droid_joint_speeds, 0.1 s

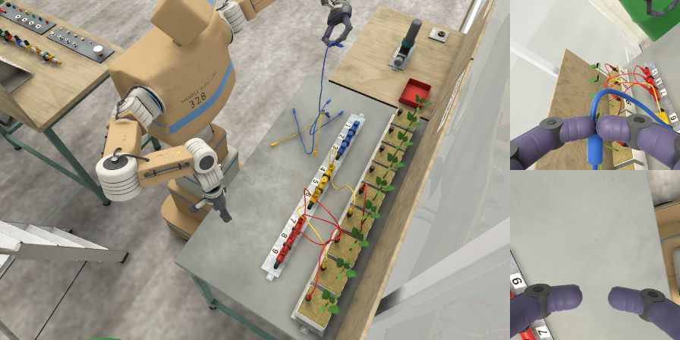R joints 123 50 -118 120 -77 13 -3, 357 -332 1040, 7 -1 -100, -94 34 -7, 18, tips 0 -17 130, 0 17 131. L joints 121 71 -93 95 -37 50 129, 446 260 1340, 33 -90 -28, -69 -2 -73, 0, tips 0 9 130, 0 -8 131. Torso joints 561. Base. Camera 697 -679 2083, -27 45 -85, 86 51 0

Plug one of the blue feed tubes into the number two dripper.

[0.00, 0.00, 0.00, 0.00, 0.00, 0.00, 0.00, 0.86, 0.000, 0.000, 0.000, 0.000, 0.000, 0.000, 0.47, -0.46, 0.13, -0.68, -0.47, 0.28, 0.04, 1.00, 0.000, -0.012, -0.009, 0.000, 0.015, -0.010, 0.000, 0.000, 0.000, 0.00]
